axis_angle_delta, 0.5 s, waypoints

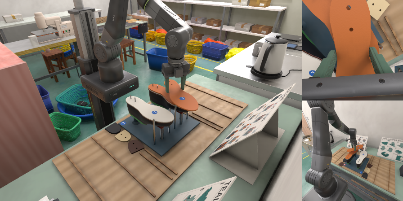R 542 19 207, 0 0 -100, 52 86 0, 62. Base. Camera 997 -575 650, -59 58 -56, 71 70 -3

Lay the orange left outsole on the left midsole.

position: -5.9 -12.0 -0.6; rotation: -0.01 0.00 1.00 25.3; gripper: 5.7
base: 0.0 0.0 0.0
